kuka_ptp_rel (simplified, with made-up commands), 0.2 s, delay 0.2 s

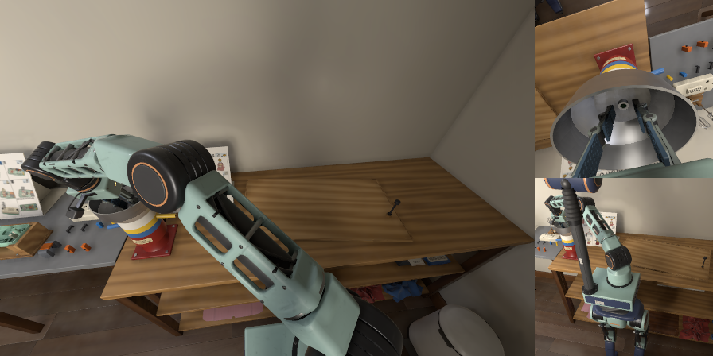R joints -47 55 23 54 -41 67 73, 486 552 248, 37 0 -93, -1 100 0, 40. Torso joints 418. Base. Camera 3 126 761, 74 -8 -67, -11 -99 0

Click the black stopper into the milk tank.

PTP_REL {A1 -0.08, A2 -1.39, A3 0.28, A4 -1.75, A5 0.89, A6 2.67, A7 -1.60}
